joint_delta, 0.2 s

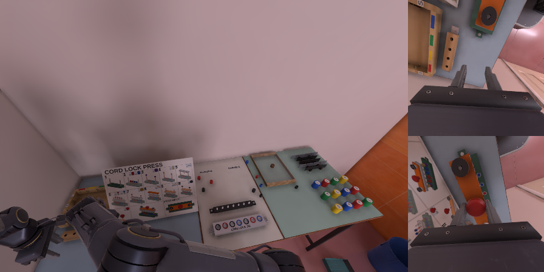R joints -79 82 -33 61 29 63 154, 309 304 131, 0 0 -100, -97 26 0, 40. L joints 55 17 10 110 -26 41 -104, 298 487 156, 0 0 -100, -97 -24 0, 40. Torso joints 570. Base. Camera 55 -12 812, 76 -14 -64, -18 -98 0

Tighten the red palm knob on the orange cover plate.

R499501494498508505534510 B500500500
